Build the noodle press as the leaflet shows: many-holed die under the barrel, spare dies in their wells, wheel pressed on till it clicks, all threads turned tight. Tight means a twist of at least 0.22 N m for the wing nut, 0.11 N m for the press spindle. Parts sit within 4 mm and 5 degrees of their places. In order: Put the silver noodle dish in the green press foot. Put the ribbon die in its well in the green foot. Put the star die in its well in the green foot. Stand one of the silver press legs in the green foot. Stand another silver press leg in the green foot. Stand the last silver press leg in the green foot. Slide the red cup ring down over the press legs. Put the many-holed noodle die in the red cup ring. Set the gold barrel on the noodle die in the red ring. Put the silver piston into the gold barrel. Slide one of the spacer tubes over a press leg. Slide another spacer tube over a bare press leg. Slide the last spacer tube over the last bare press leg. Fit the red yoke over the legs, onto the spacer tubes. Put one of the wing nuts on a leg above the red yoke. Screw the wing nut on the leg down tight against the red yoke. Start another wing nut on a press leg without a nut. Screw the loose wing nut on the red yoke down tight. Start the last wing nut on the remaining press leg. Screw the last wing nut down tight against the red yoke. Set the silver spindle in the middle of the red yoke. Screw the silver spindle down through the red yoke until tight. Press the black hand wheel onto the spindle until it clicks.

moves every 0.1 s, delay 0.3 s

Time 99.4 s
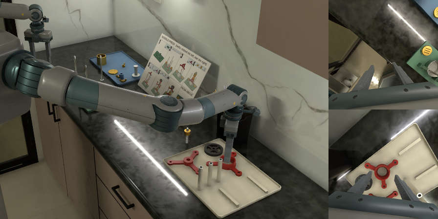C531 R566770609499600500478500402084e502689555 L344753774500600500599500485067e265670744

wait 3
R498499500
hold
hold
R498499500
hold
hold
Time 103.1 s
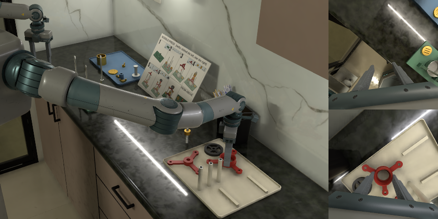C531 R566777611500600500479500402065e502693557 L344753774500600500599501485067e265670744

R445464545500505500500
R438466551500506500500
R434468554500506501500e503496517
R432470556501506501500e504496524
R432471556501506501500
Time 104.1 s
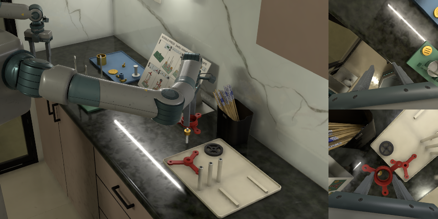C531 R525752645501600500465500406065e503686561 L344753774500600500599500485067e265670744

R432475555500506500500
R431475556501505501500
R432476556501505500500
R432477556501505500500e485487569
R432477556501506500500e482480570
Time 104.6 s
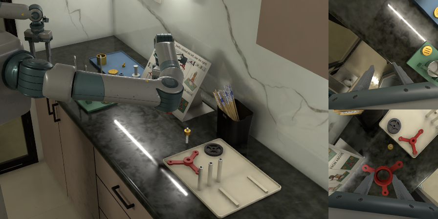C531 R498742668501600499457499410065e503687581 L344753774500600500599500485067e265670744

R433477555500506500500e478480569
R432478555500506501500e472486570
R432478555501506500500e468480570
R432479555501506500500e464476568
R432479555501506500500e459475567
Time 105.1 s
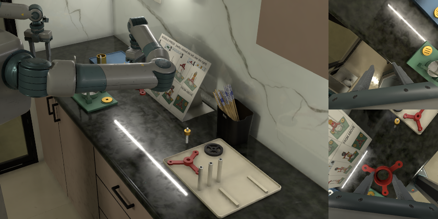C531 R471734691500600499450500413065e497682608 L344753774500600500599500485067e265670744

R433480555501506500500e453479566
R432480555501506500500
R433482555501506500500
R432483555501505500500
R433485554501505500500
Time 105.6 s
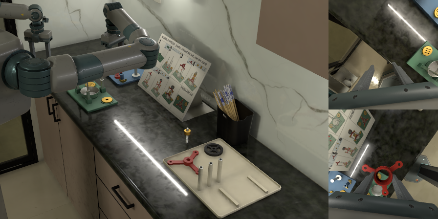C531 R444726714500600499443499418065e482674636 L344753775500600500599500485067e265670744

R439488550501505500500
R447493543e437490540
R461500531501503500500e451494528
R474506520e466498518
R487508510
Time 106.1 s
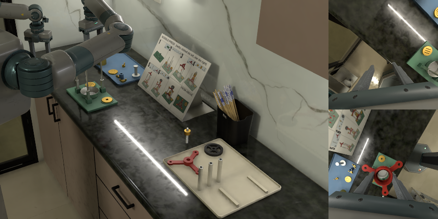C531 R417721736500600499437499423065e457668659 L344753775500600500599500485067e265670744

R496507503501501500500
R499504500
hold
R500500498
hold
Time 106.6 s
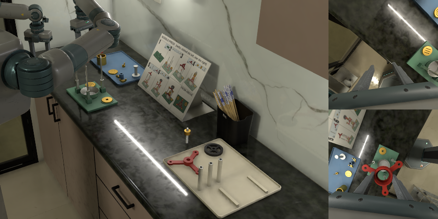C531 R408724744500600499435499424065e444668667 L344753775500600500599500485067e265670744

hold
hold
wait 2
R500497497
R501497496
hold
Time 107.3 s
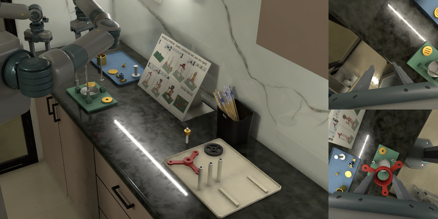C531 R408725744500600499435500424065e444668667 L344753775500600500599500485067e265670744

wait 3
R500498498
R500500497
R500502495501500500500
R500504495
R500505496
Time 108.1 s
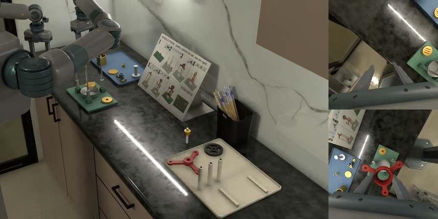C531 R408725743500600499435500424065e444668666 L344753775500600500599500485067e265670744

R500505497
R499505497
R499505498
R500505498
R500505498
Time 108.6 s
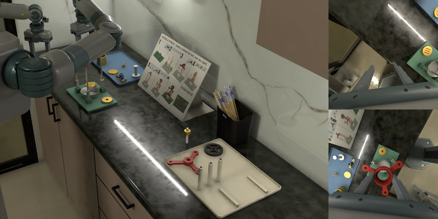C531 R408728742500600500435500424065e446670666 L344753774500600500599500485067e265670744

R500505498
R500505498
R500503498
R500501498
hold
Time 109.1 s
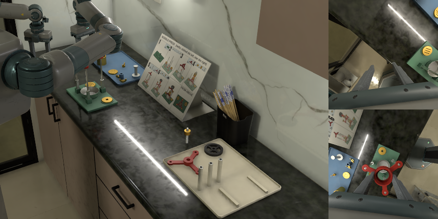C531 R408731742500600500435500424065e446672666 L344753775500600500599500485067e265670744

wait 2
R500503498
R500510498
R500521498
R501530498
R500537498500499500500
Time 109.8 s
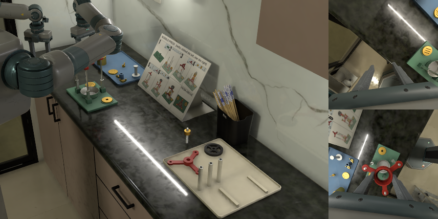C531 R408732742500600500435500424065e446673666 L344753775500600500599500485067e265670744

R500541498e495523499
R500541498e494522499
R500540498e493522500
R500535498e493520499
R500528498e493517500
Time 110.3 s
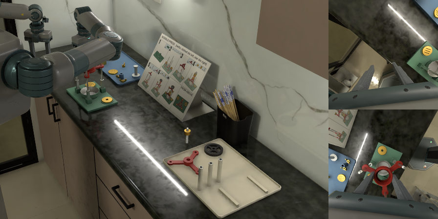C531 R408743742500600500435500424065e445681665 L344753775500600500599500485067e265670744

R500518498e494512500
R500510498e495507501
R500505498e495504502
Re496502501
hold
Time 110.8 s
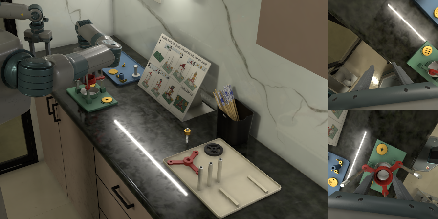C531 R408759742500600500435500424065e444688664 L344753775500600500599500485067e265670744

hold
hold
R500500498500500500514
hold
hold
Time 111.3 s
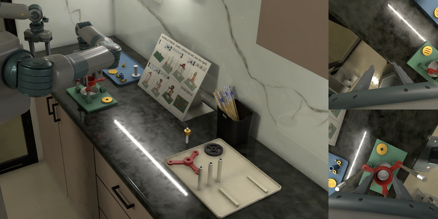C531 R408761742500600500435500424065e444689664 L344753774500600500599500485067e265670744

hold
R500498498
R500492498
R500484498
R500468499
R500454498
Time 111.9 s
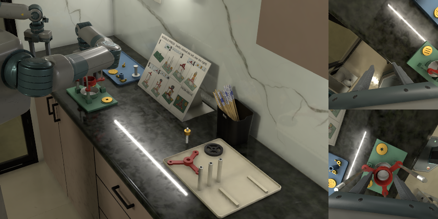C531 R408761742500600500435500424079e443690664 L344753774500600500599500485067e265670744

R500439499e502464505
R501431498
R503431497
R506436493
R516448486
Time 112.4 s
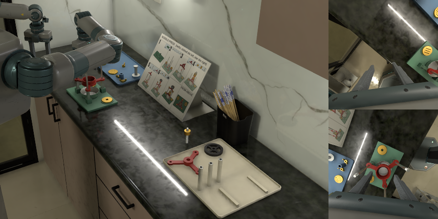C531 R408746742500600500435500424079e445683665 L344753774500600500599500485067e265670744

R527460477
R540477467e541492475
R550489459e550499467
R556502454e554507460
R558510452e553512456
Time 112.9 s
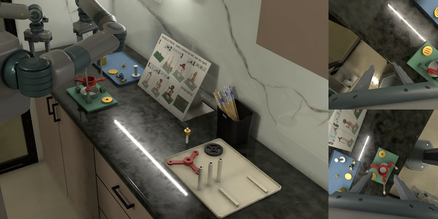C531 R414724738500600500435501424079e450670663 L344753775500600500599500485067e265670744

R557516452e549515455
R556519453e546516452
R555523454e541516453
R555525455
R555527455
